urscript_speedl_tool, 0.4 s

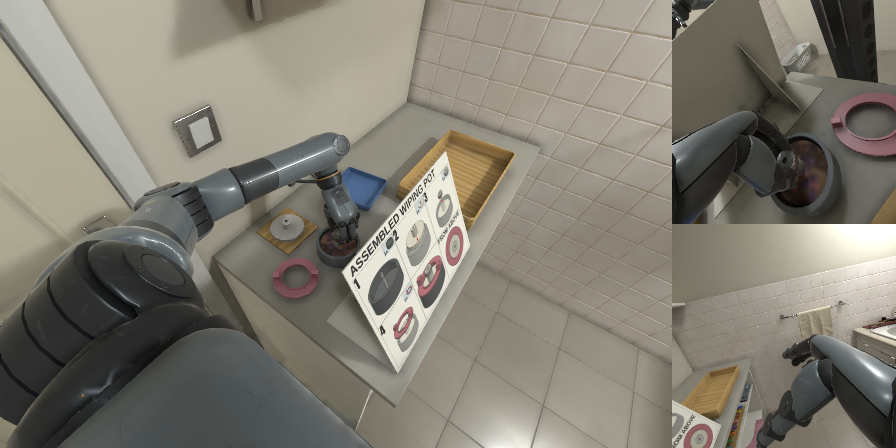R 499 316 85, -24 61 76, 89 -18 42, 96, tips 17 -13 122, 29 106 123, 6 107 125, -18 107 121. L 6 621 499, 0 100 1, -59 -1 81, 25, tips 17 -26 123, 25 -68 125, 6 -67 124, -13 -40 66. Base. Head 38 49. Camera 695, 0 76 65, 100 0 0

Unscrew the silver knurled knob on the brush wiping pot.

speedl(in_tool([0.000, 0.000, 0.000, 0.00, 0.00, 0.00]), a=5) # right
rq_move(0) # right
set_thumb([0.000, 0.000, 0.000]) # right
set_index([0.000, 0.000, 0.000]) # right
set_middle([0.000, 0.000, 0.000]) # right
set_ring([0.000, 0.000, 0.000]) # right
speedl(in_tool([0.002, 0.001, 0.000, 0.00, 0.00, -1.81]), a=5) # left
rq_move(235) # left
set_thumb([0.004, -0.024, -0.012]) # left
set_index([0.000, 0.017, -0.006]) # left
set_middle([0.000, 0.015, -0.006]) # left
set_ring([0.000, 0.000, -0.009]) # left
set_base([0.000, 0.000, 0.000])
set_head([0.00, 0.00])
